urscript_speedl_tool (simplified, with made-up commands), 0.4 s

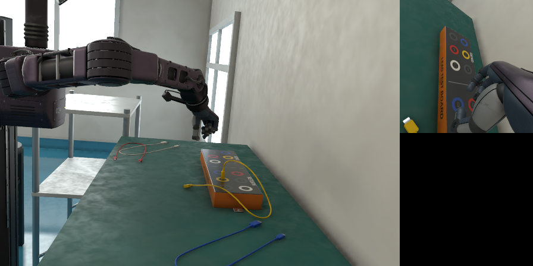R 25 230 1042, 6 100 -3, 50 0 87, 17, tips 14 19 91, 14 60 92, 6 36 62, -8 34 55, -18 33 50. Base. Camera 376, 2 20 98, 100 -9 0

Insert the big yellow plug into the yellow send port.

speedl(in_tool([-0.016, -0.063, 0.064, -0.03, 0.53, 0.41]), a=5)
rq_move(203)
set_thumb([0.000, 0.000, 0.000])
set_index([0.000, 0.000, 0.000])
set_middle([0.000, 0.000, 0.000])
set_ring([0.000, 0.000, 0.000])
set_little([0.000, 0.000, 0.000])
set_base([0.000, 0.000, 0.000])
